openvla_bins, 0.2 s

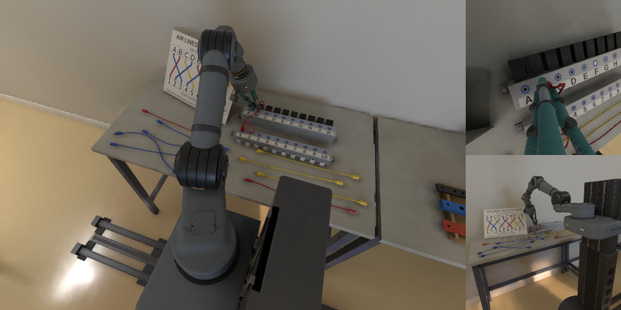R 105 -217 1017, 38 47 80, 90 -37 -22, 17. Base. Camera 800, 0 -57 -82

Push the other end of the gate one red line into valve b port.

128 129 130 128 127 129 0 128 128 128
